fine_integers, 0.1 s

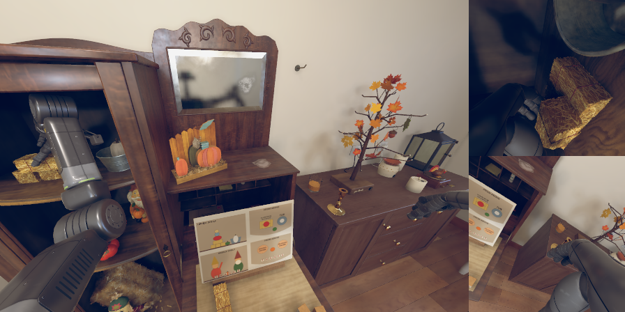R 314 -398 487, 0 0 -100, 99 14 0, 96, tips 15 -12 123, 21 106 124, 4 106 125, -13 107 122, -28 104 102. L 481 632 541, -35 62 -70, -91 -41 9, 59, tips 15 -10 125, 21 -83 125, 4 -84 126, -12 -84 122, -27 -86 109. Base. Camera 83 6 767, 89 6 -45, 7 -100 0
31418,-39758,48673,-20626,-23653,-16,9600,1494,-1205,12306,2111,10566,12423,395,10634,12532,-1254,10669,12162,-2814,10437,10222,48089,63169,54068,-21727,14581,9780,5876,1482,-974,12457,2074,-8342,12528,356,-8357,12561,-1238,-8447,12152,-2722,-8591,10942,0,0,0

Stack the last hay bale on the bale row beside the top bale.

31413,-39752,48678,-20626,-23652,-18,9600,1492,-1200,12307,2113,10562,12425,393,10631,12533,-1256,10665,12164,-2815,10434,10224,48232,63754,55934,-21662,14514,9839,5889,1488,-965,12457,2074,-8339,12528,359,-8378,12564,-1231,-8535,12147,-2722,-8586,10944,-6,-1,0
